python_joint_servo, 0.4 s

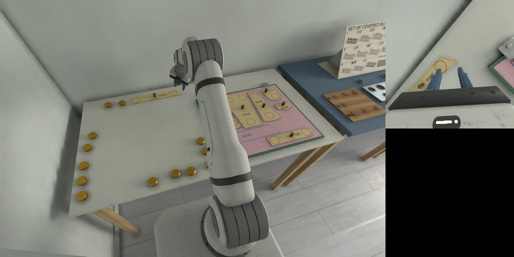R joints 3 55 69 5 38 35, 806 -25 75, 32 3 -95, -62 -75 -23, 40. Torso joints 493. Base. Camera -3 129 718, 60 -17 -78, -28 -96 0
arm.servo_j([0.048, 0.955, 1.210, 0.081, 0.658, 0.608])
arm.gripper.move(0.040)
torso.move(0.493)
base.move(0.000, 0.000, 0.000)

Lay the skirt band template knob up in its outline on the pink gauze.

arm.servo_j([-0.067, 1.032, 1.053, -0.005, 0.774, 0.466])
